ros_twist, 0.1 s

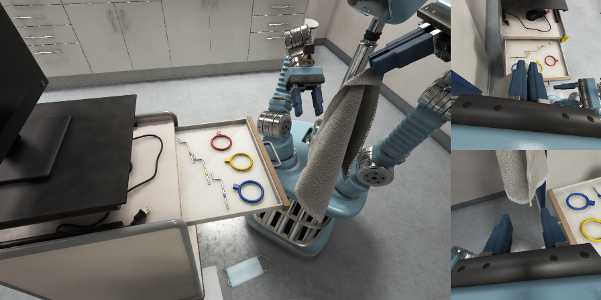R 261 -57 892, 69 54 -49, 62 -79 0, 46. L 377 39 1104, 44 -69 -58, -84 -54 0, 6. Camera 812 22 1273, -58 -36 -73, -55 84 2

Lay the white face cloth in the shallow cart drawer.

right_twist: {linear: {x: -0.001, y: 0.008, z: 0.003}, angular: {x: 0.00, y: 0.00, z: 0.00}}
right_gripper: {position: 0.046}
left_twist: {linear: {x: 0.001, y: 0.002, z: 0.005}, angular: {x: 0.00, y: 0.00, z: 0.00}}
left_gripper: {position: 0.007}
